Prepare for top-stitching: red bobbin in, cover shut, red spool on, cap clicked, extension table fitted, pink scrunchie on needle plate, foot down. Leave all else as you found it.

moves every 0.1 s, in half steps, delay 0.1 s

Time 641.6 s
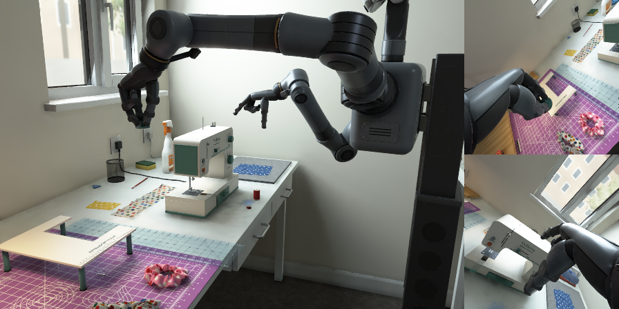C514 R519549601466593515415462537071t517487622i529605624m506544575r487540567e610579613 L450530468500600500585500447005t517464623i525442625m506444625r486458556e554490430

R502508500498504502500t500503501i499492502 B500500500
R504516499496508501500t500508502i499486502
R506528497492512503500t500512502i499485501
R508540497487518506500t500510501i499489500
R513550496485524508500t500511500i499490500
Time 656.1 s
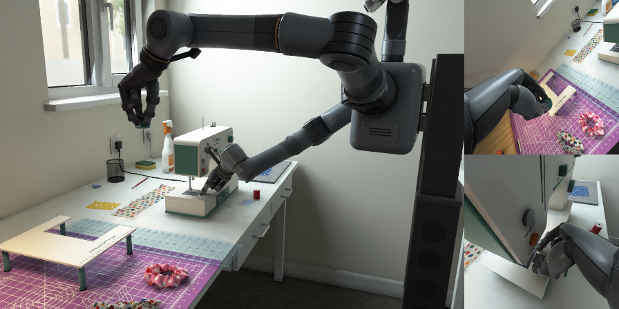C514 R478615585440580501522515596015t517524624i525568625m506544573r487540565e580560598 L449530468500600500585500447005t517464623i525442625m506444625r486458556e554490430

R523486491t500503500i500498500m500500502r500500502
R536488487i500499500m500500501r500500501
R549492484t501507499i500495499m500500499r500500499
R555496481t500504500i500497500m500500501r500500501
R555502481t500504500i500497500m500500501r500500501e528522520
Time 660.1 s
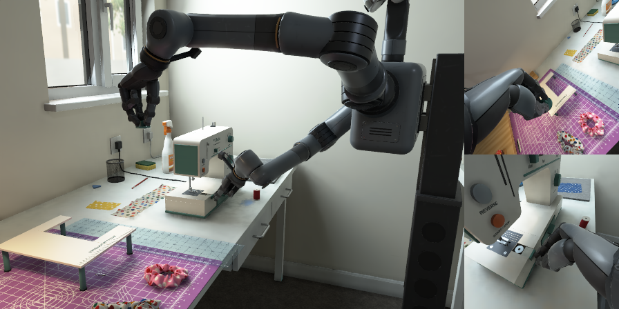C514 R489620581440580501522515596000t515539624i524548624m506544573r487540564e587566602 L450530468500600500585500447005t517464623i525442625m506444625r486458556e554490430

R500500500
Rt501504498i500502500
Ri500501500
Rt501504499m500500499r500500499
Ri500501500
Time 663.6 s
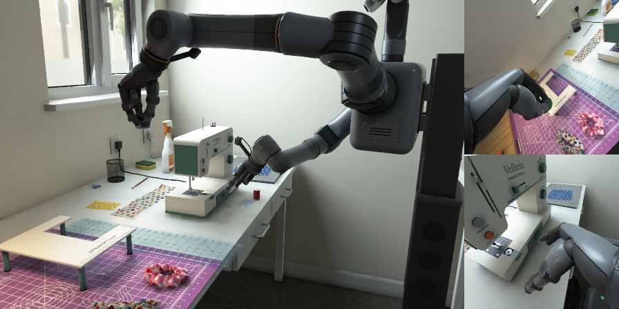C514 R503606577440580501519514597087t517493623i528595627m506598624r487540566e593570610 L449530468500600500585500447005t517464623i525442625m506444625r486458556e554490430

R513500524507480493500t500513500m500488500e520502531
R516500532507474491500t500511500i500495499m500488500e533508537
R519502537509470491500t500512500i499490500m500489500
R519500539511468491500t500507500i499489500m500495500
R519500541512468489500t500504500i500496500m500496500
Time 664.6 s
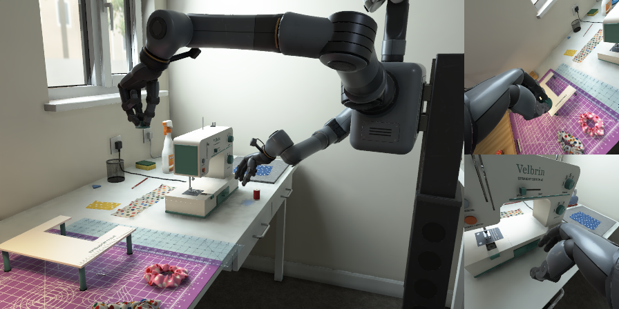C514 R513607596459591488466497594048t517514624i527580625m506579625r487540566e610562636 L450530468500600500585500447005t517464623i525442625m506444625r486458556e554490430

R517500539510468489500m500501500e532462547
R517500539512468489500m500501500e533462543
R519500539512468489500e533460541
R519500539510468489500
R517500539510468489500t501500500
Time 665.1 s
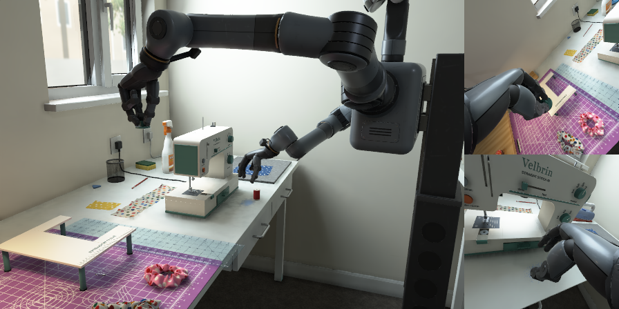C514 R518608606472595487438493578049t516514624i527579625m506579625r487540567e619552648 L450530468500600500585500447005t517464623i525442625m506444625r486458556e554490430

R517500539510468489500
R519500539512468489500
R519500537512466489500
R519502537510466489500e523450523
R519502537510468489500
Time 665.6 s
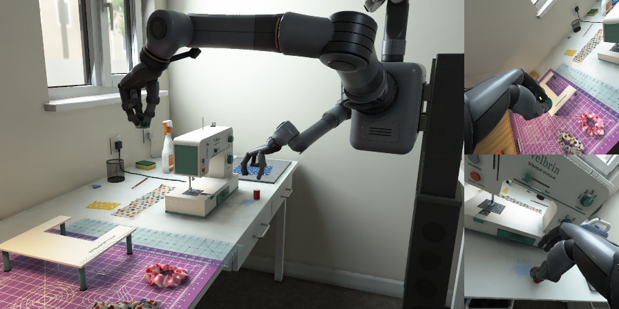C514 R524608616486598490417493555049t517514624i527579625m506579625r487540567e626540655 L450530468500600500585500447005t517464623i525442625m506444625r486458556e554490430

R517500539512468489500
R517500537512468489500
R517500537510470489500
R516502532509472491500
R515502526507476493500
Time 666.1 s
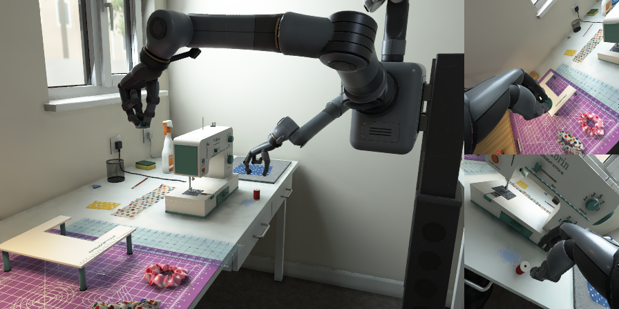C514 R529609626497600497404497528049t517514624i527579625m506579625r487540567e631530659 L450530468500600500585500447005t517464623i525442625m506444625r486458556e554490430

R511500520505484495500
R507500511503490496500
R503500506502494498500
hold
R500500500
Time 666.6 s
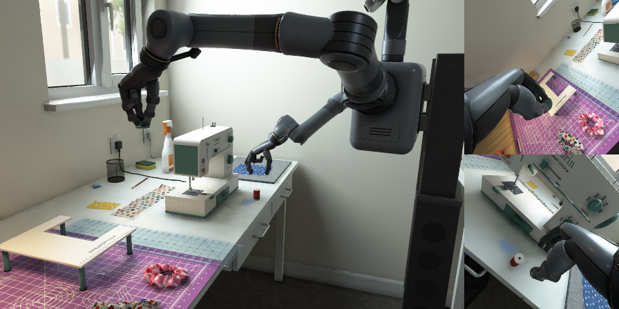C514 R531609630500600500402500519049t517514624i527579625m506579625r487540567e632527659 L450530468500600500585500447005t517464623i525442625m506444625r486458556e554490430

hold
hold
R499510494
R496520487
R493536481
R491548477
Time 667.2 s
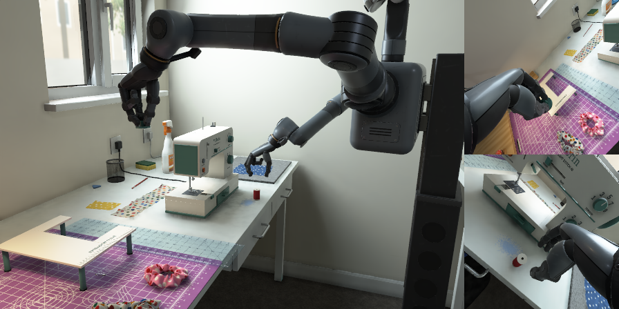C514 R530613627500600500402500519049t517514624i527579625m506579625r487540567e630531658 L450530468500600500585500447005t517464623i525442625m506444625r486458556e554490430

R491554475e477536489
R493552479
R496548487
R499542496
R500528500
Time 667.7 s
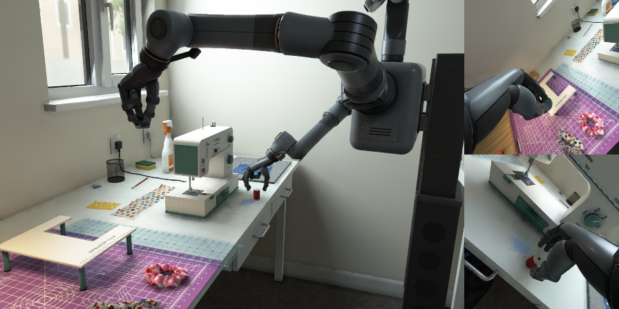C514 R528626623500600500402500519049t517514624i527579625m506579625r487540567e626540655 L449530468500600500585500447005t517464623i525442625m506444625r486458556e554490430

R500518500
R500508500
hold
hold
Rt500503500i500497500m500497500
Rt500505500i500495500m500495500
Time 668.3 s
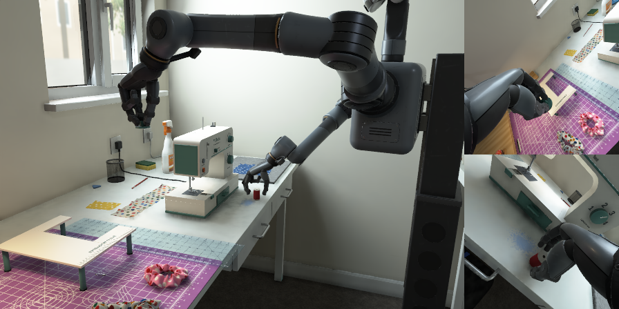C514 R528629622499600500402499519048t517515624i526579625m506579625r487540567e626542655 L450530468500600500585500447005t517464623i525442625m506444625r486458556e554490430

Ri500495500m500495500
Rt500504500i499494500m500495500
Rt500504500i499494500m500495500
Rt500504500i499494500m500495500
Rt500504500i499494500m500495500
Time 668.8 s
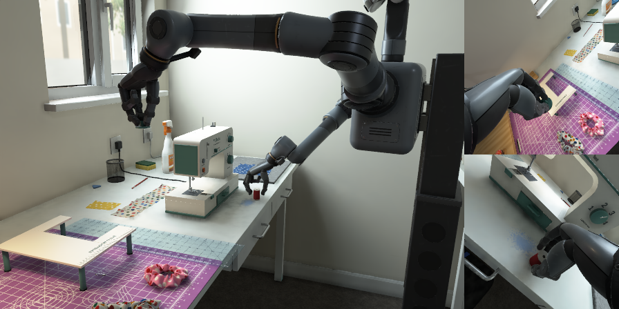C514 R528629623499600500402500519032t517522624i526570625m506571625r487540567e626542655 L450530468500600500585500447005t517464623i525442625m506444625r486458556e554490430

Rt500504500i499494500m500495500
Rt500505500i499494500m500495500
Rt500505500i499494500m500495500
Rt499500500i500499500m500495500
Rt500504499i500497499m500499499r500500499
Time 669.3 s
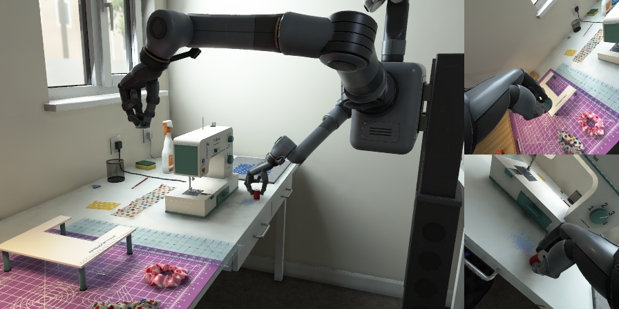C514 R528628623499600500402499519023t517524624i525563626m506564625r487540567e626542655 L450530468500600500585500447005t517464623i525442625m506444625r486458556e554490430

Rt501510497i500495498m500497498r500500497
Rt501514497i500494498m500497498
Rt501511498r500500497
R500500500m500495499r500500497
Rm500495498r500500497
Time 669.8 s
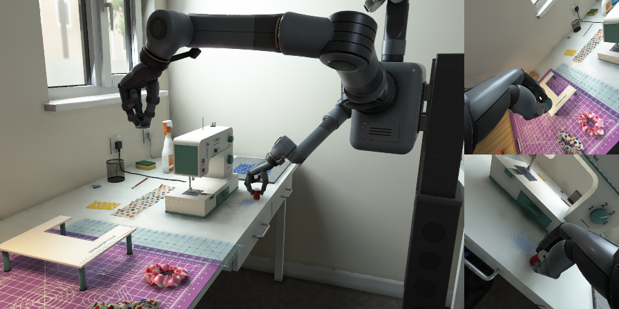C514 R528629623500600500402500519022t517526624i525563625m506565625r487540563e626542655 L450530468500600500585500447005t517464623i525442625m506444625r486458556e554490430

Rt501511497i499494498r500500497
Rr500500497
Rt501512497 L502500502
R500496500m500495498r500501497 L503500508
R500490500i499493498 L506500517500502500500
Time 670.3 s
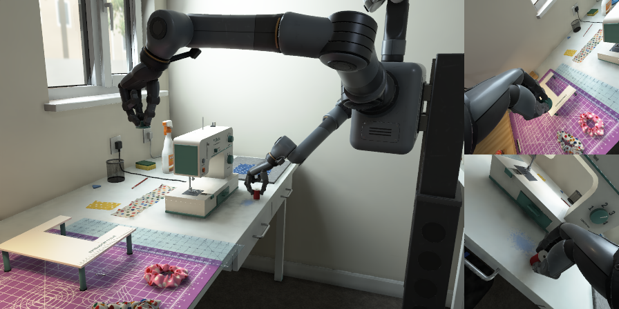C514 R528628622500600500402500519021t517526623i525563625m506564624r487541559e626542655 L450530469500600500585500447005t517464623i525442625m506444625r486458556e554490430

R498478502t502512497 L512502532
R496464501t502513497m500494498r500501499 L516504545500504500500
R492446503 L520504557500504500500
R487428504r500501499 L525504568500504500500
R481414507e488444513 L527504572500506500500
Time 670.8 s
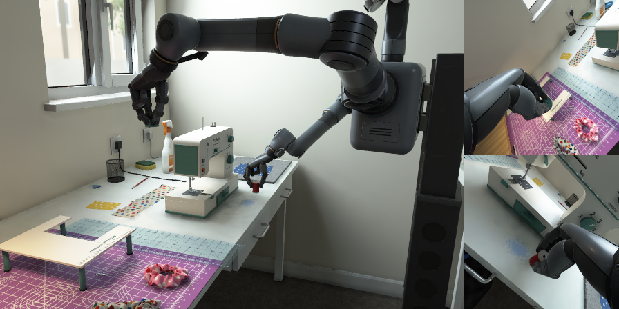C514 R526617623499600500402499519021t517526623i525563625m506564624r486542556e626535657 L454531482500600500583500444005t517464623i525442625m506444625r486458556e553489430

R475404509t501514497 L527504572502506500500
R471400508500498498500 L525504572502506500500
R469398506 L525506572500506500500
R467398506 L526504574500506500500
R465398505e482446500 L526504574500506500500e489504507
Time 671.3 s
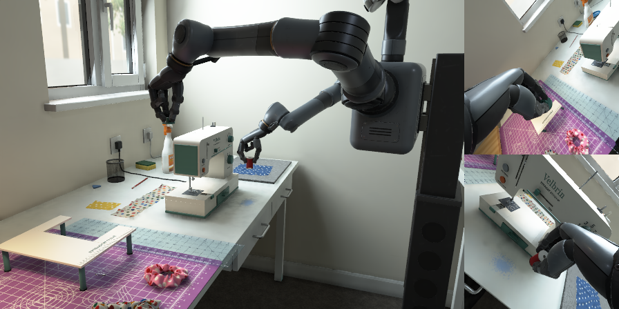C514 R518590625500600500402500518021t517526624i525563625m506564624r486543556e623520659 L461532502500600500580500439005t517464623i525442625m506444625r486458556e550490432

R463400505500498500500e480448497 L525504572502506500500
R461400505e476452495 L525506572
R457402504 L527504572500504500500
R453404504 L527504572500506500500
R449408503500498500500 L525504572500506500500
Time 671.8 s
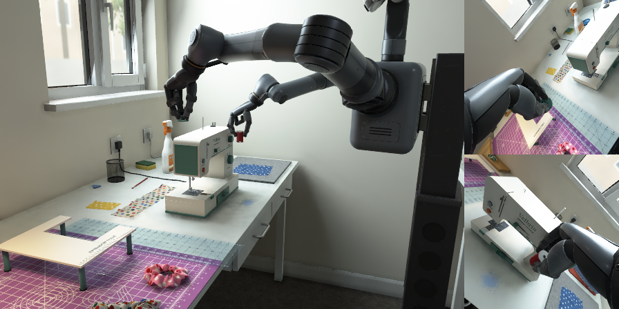C514 R507564627500600500401500517021t517526624i525563625m506564624r486543556e616508657 L468533522500600500577500436005t517464623i525442625m506444625r486458556e542491436

R441412504 L524504574502506500500
R433420505 L527504572502506500500e465500532
R427430504 L525504570500506500500
R417442505e430482462 L522504562
R412456508500498500500e426484454 L517504551502504500500
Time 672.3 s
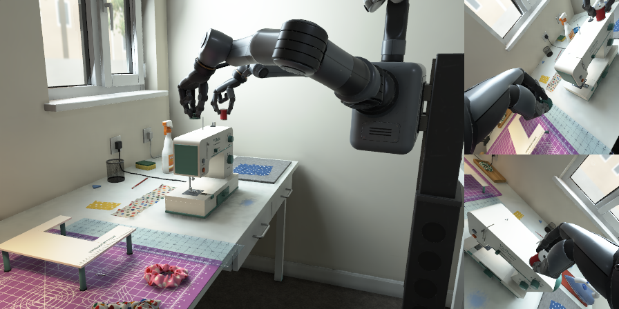C514 R488544628500600500401500516021t517526624i525563625m506564624r486543556e600502650 L474535541500600500574500432005t517464623i525442625m506444625r486458556e533492444

R418472507e432494452 L513502536
R430486507e438498453 L509502523500502500500
R449496505 L505500511
R467500506
R485502504
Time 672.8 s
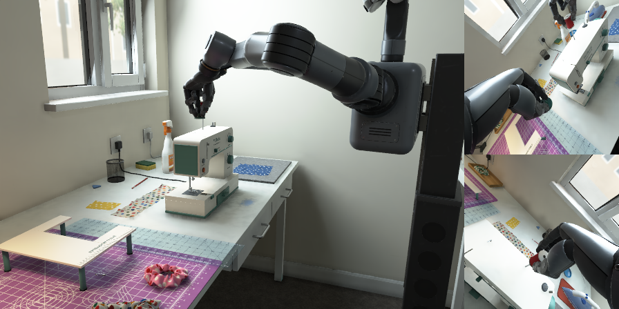C514 R471540629501600500401501515021t517526624i525563625m506564624r486543556e585501639 L475535546500600500572500431005t517464623i525442625m506444625r486458556e530493447

hold
L502500500
R500500502
hold
Rt503514497
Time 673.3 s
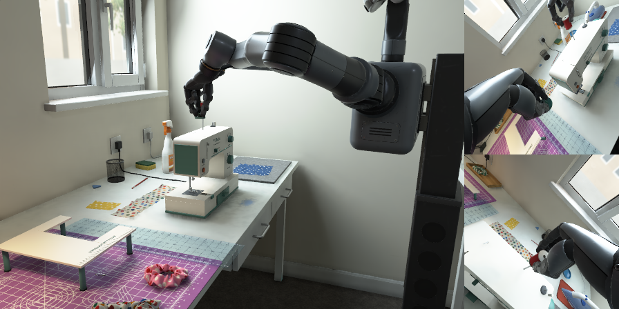C514 R471540630500600500401500515021t517526624i525563625m506564624r486543556e584501638 L476535546500600500572500431005t517464623i525442625m506444625r486458556e530493447

hold
R502502500
R502504502
R501508504
R503510505
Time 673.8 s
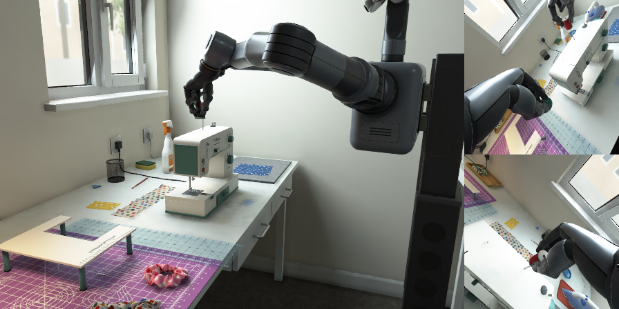C514 R471541630500600500401500515021t518526624i525563625m506564624r486543556e585502639 L476535546500600500572500431005t517464623i525442625m506444625r486458556e530493447

R503510505
R503508505
R502508502t501514496
R502508502
R502510500
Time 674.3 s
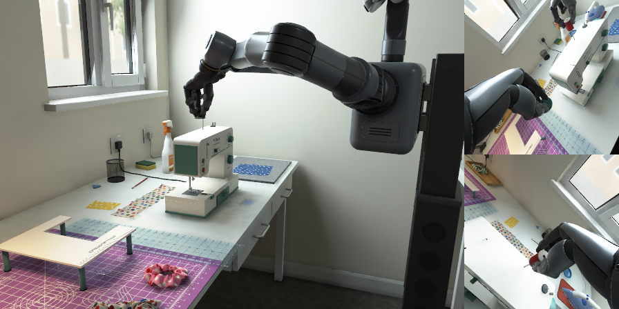C514 R471543631500600500401500515021t518526624i525563625m506564624r486543556e585503639 L476535546500600500572500431005t517464623i525442625m506444625r486458556e530493447

R500510500
R500508500
R500508500
R500510500
R500510500
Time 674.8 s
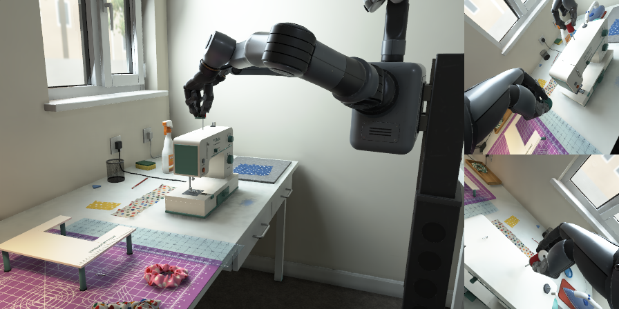C514 R471546631500600500401500515021t518526624i525563625m506564624r486543556e585504640 L476535546500600500572500431005t517464623i525442625m506444625r486458556e530493447

R500510500
R502510500
R502510498
R500510500
R500512500t500513497
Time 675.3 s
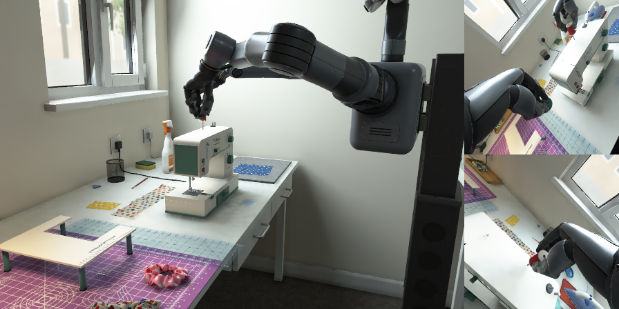C514 R471549631500600500401500515021t518526624i525563625m506564624r486543556e585506640 L476535546500600500572500431005t517464623i525442625m506444625r486458556e530493447

R500512500
R500512500
R500510500
R500510500
R500510500
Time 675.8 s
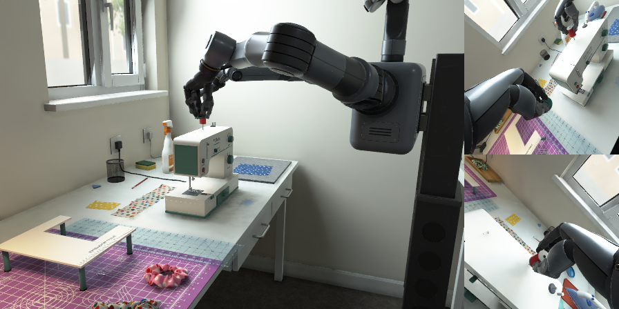C514 R471552631500600500401500515021t517526624i525563625m506565624r486543556e585507640 L476535546500600500572500431005t517464623i525442625m506444625r486458556e530493447

R502512500
R502512500
R500512500
R500510500
R500510500
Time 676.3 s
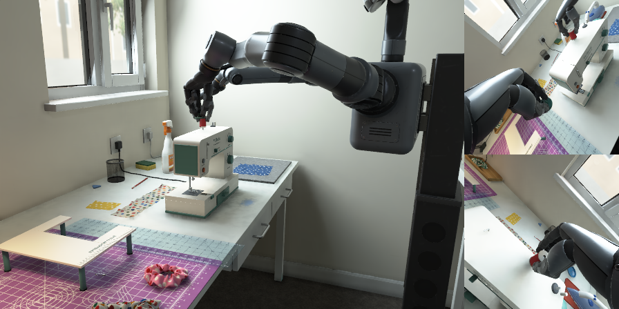C514 R471555631500600500401500515021t517526624i525563625m506565624r486543556e586509640 L476535546500600500572500431005t517464623i525442625m506444625r486458556e530493447

R500510500
R500512500
R500510500
R500510500
R502512500
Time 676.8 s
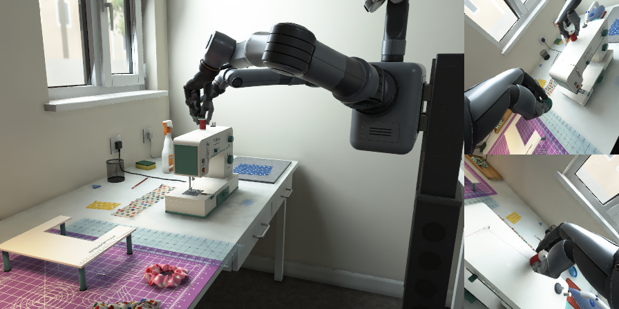C514 R471557631500600500401500515021t517526624i525563625m506564624r486543556e586510640 L476535546500600500572500431005t517464623i525442625m506444625r486458556e530493447

R500500500
hold
Rt502514496
hold
hold
hold
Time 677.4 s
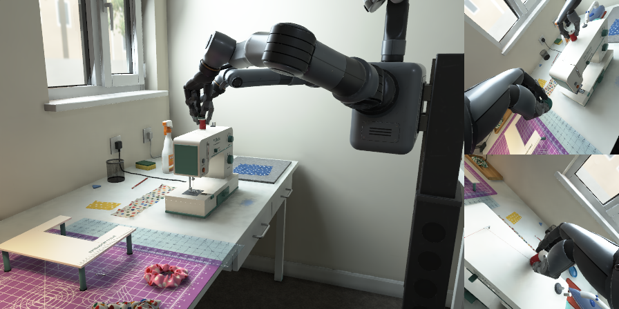C514 R471557631500600500401500515021t517526623i525563625m506565624r486543556e586510640 L476535546500600500572500431005t517464623i525442625m506444625r486458556e530493447

Rt502510498i500495499m500495498
R502500500t501504500i500498500m500498500
Rt500499500i500501500m500501500
Ri500501500m500502500
Rt500499500i500502500m500502500
Rt500498500i500502500m500502500
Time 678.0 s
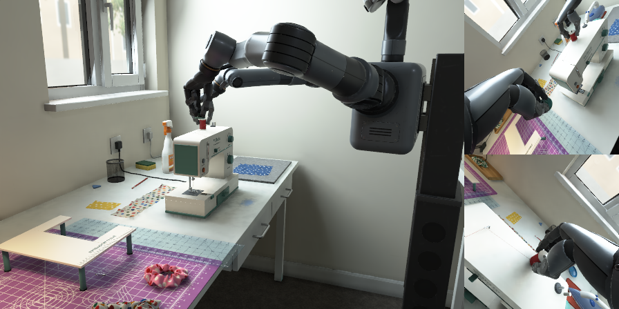C514 R472557631500600500401500515024t517524624i525564625m506566625r486543556e586510641 L476535546500600500572500431005t517464623i525442625m506444625r486458556e530493447

Rt500494500i501507500m500506500r500499502
Rt500493500i501509500m500507500r500499505
Rt500497500m500506500r500497506
Rr500498506
Rr500499505
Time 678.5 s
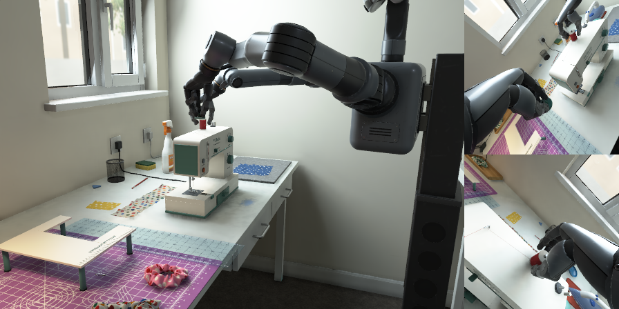C514 R472558631500600500401500515039t517519624i526574625m506574625r487540561e586510641 L476535546500600500572500431005t517464623i525442625m506444625r486458556e530493447

Rr500501504
hold
hold
R500494500r500500501
R500488500
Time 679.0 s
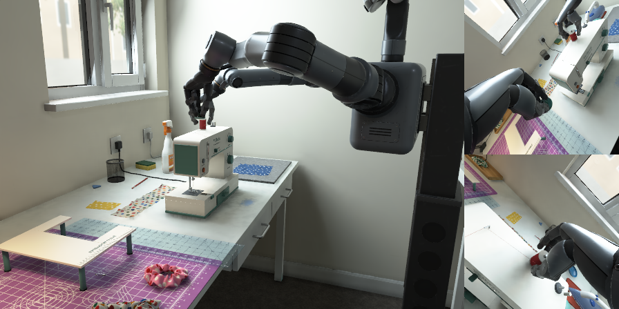C514 R472557631500600500401500515039t517519624i526574625m506575625r487541566e586510641 L476535546500600500572500431005t517464623i525442625m506444625r486458556e530493447

R500478500
R502468500
R511458506 L501500508
R523452511 L499500522
R537454521 L498500542
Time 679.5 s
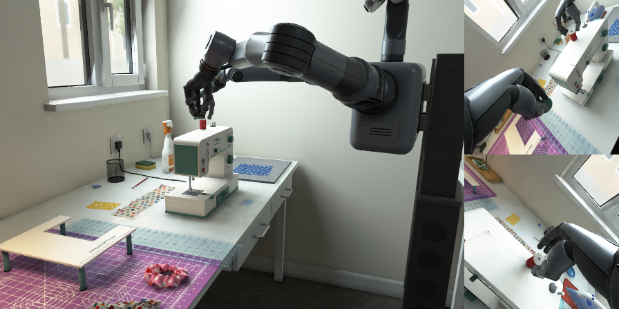C514 R473549632500600500401500515039t517519624i526574625m506575625r487540567e588506642 L476535547500600500572500431005t517464623i525442625m506444625r486458556e528493448

R552458531 L498502560
R569468540e569482544 L497502580
R581478543500498502500e584484548 L496502592
R589486542499494504500e593488545 L496502600
R594494539499492506500 L496504602
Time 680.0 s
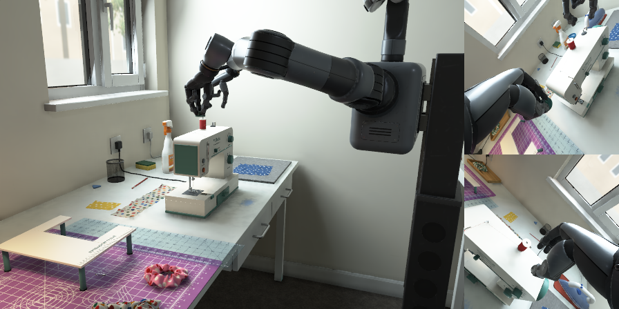C514 R490540641498600501401498514039t517519624i526574625m506575625r487540567e607502654 L474536567501600500572499431005t517464623i525442625m506444625r486458556e517496466

R596504533499490508500 L496506602
R599508530501488510500 L494504602e479502596
R599512528501488510500 L494506602502500502500
R595514525499488510500 L494504602
R586514524499488510500 L494506604
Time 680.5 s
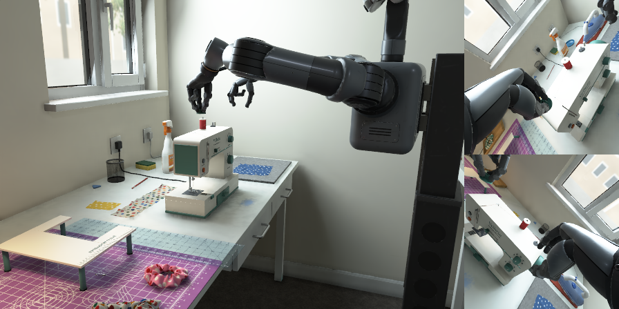C514 R515542649489599501401489505039t517519624i526574625m506575625r487540567e638500659 L472538595501600500572499431005t517464623i525442625m506444625r486458556e512498493

R570510520501490508500 L494506602
R549508513499492506500 L492508602500500502500
R531506508499496504500 L491506598e532502607
R516502504 L492506586502500502500
L495504570
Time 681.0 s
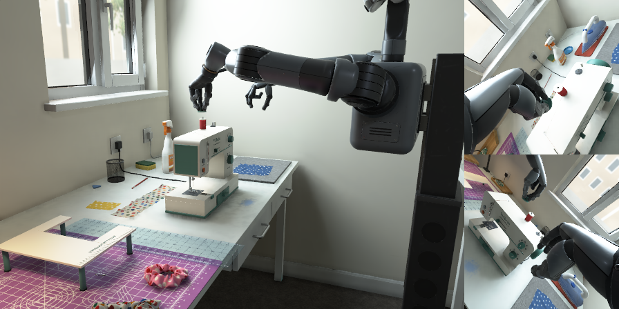C514 R530544654482598500402482498039t517519624i526574625m506575625r487540567e652497656 L471539622501600499572499431005t517464623i525442625m506444625r486458556e518500522

L496502548
L494500529
L494500513
hold
R500500500
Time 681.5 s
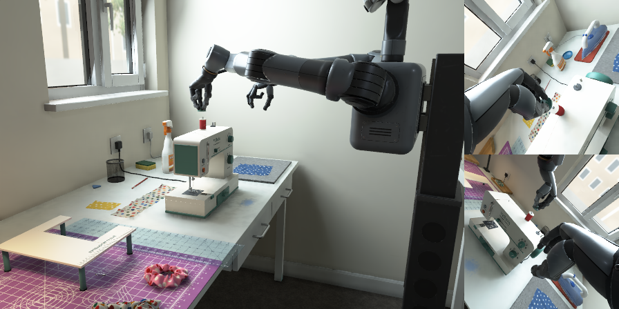C514 R530544654482598500402482498039t517519624i526574625m506575625r487540567e652497656 L470540632501600500572499431005t517464623i525442625m506444625r486458556e523502532

hold
hold
hold
L502504498
L504508499
L505512497
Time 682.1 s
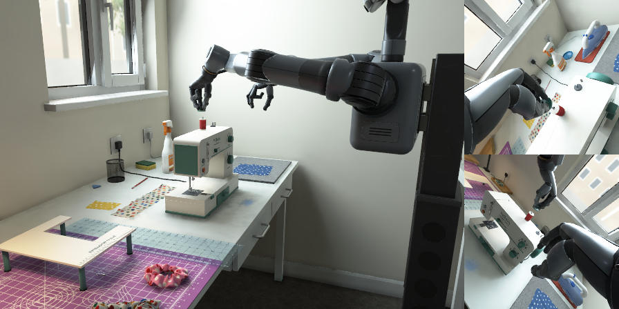C514 R530544654482598500402482498039t517519624i526574625m506575625r487540567e652497656 L470541632500600500572500431005t517464623i525442625m506444625r486458556e523502531

L506514497
L506512499
L504508499
hold
hold
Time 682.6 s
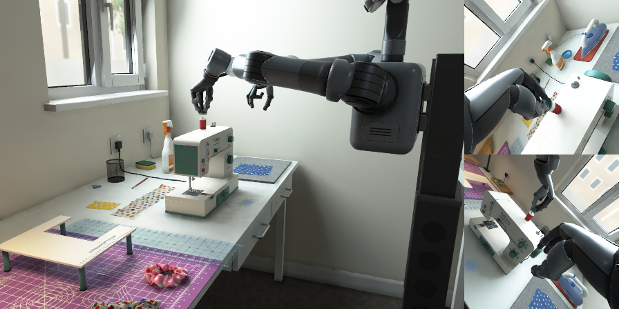C514 R530544654482598500402482498039t517519624i526574625m506575625r487540567e652497656 L471544631500600500572500431005t517464623i525442625m506444625r486458556e522503530

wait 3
L500502500
L498504502
L498506502
L500506500
L500508500
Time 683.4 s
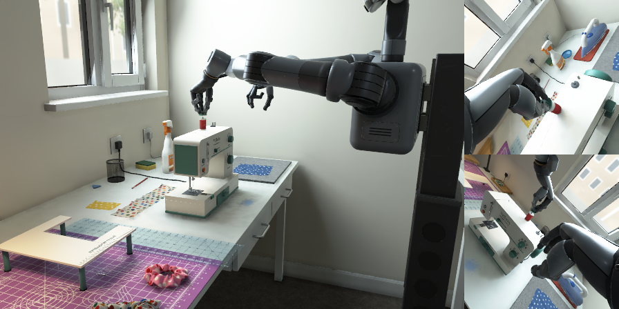C514 R530544654482598500402482498039t517519624i526574625m506575625r487540567e652497656 L471544632500600500572500431005t517464623i525442625m506444625r486458556e522503530

L500508500
L500508500
L502508498
L502510498
L500510500
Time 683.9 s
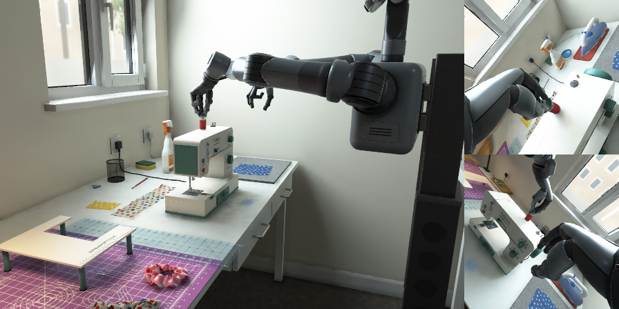C514 R530544654482598500402482498039t517519624i526574625m506575625r487540567e652497656 L471547632500600500572500431005t517464623i525442625m506444625r486458556e521505530

L500508500
L500506500
hold
hold
L500510500
L500514500
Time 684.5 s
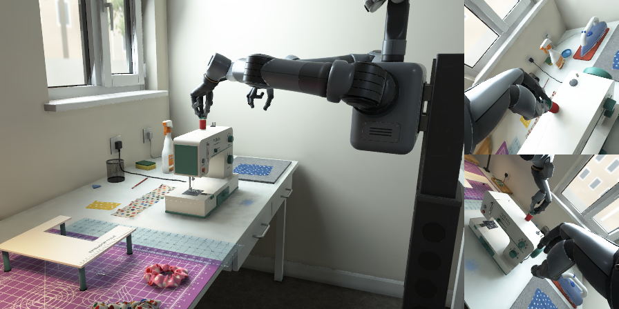C514 R530544653482598500402482498039t517519624i526574625m506575625r487540567e652497656 L471547631500600500572500431005t517464623i525442625m506444625r486458556e521505530

L500518500
L500520500
L500524500
L500528500
hold
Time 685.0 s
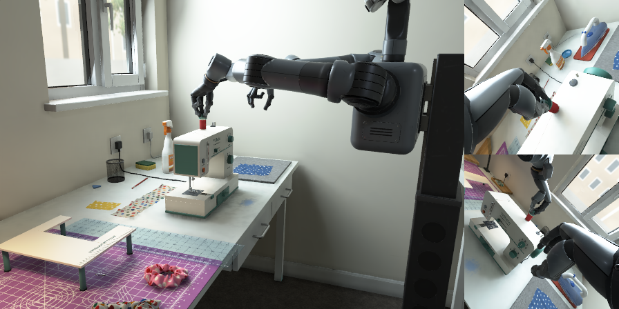C514 R530543653482598500402482498039t517519624i526574625m506575625r487540567e652497656 L471548631499600501572501431005t517464623i525442625m506444625r486458556e521505530

hold
L498532500
L498536500
L500538500
L500542500
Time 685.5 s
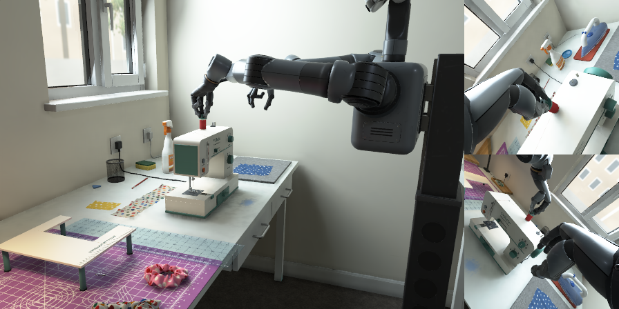C514 R531543653482598500402482498039t517519624i526574625m506575625r487540567e652497656 L471548631499600502573502431005t517464623i525442625m506444625r486458556e521506530

L500546502
L500550502
hold
hold
L498542502
L498534502
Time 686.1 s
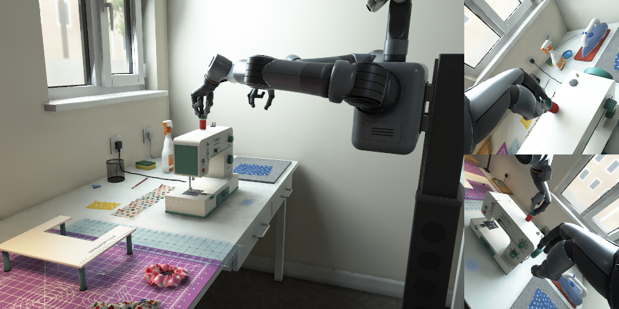C514 R531543653482598500402482498039t517519624i526574625m506575625r487540567e652497656 L471548631498600502573503431005t517464623i525442625m506444625r486458556e521506530

L498524502
L498516502
L498508502
L500500500e502488502
L500498500e500492500
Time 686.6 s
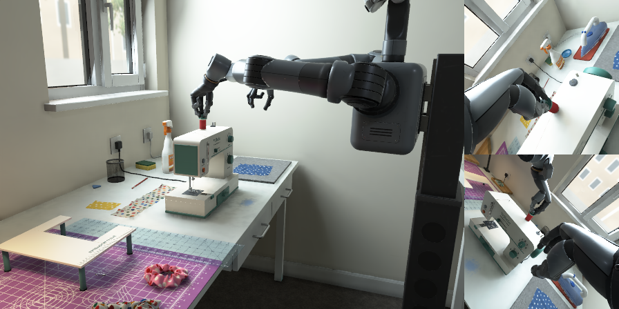C514 R530544653482598500402482498039t517519624i526574625m506575625r487540567e652497656 L471548631500600501573500431005t517464623i524442625m506444625r486458556e521505530

Le500498502
hold
hold
hold
Lt501486496i499507498m500507497
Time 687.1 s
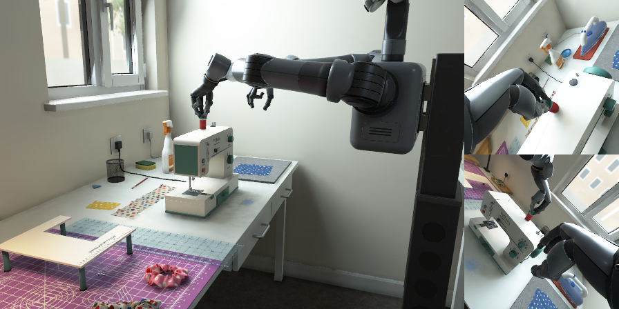C514 R530544654482598500402482498039t517519624i526574625m506575625r487540567e652497656 L471548631500600500572500431007t517466624i525441625m506443625r486458556e521505530

Lt500495499i500502499m500502499
Lt500501500i500499500m500499500
Li500499500m500499500
L500500500t500501500i500498500m500498500
Lt500502500i500498500m500498500
Lt500505500i501494500m500492500r500501502
Lt500509500i501493500m500489500r500501505
Lt500506500m500492500r500500506
Lr500501506
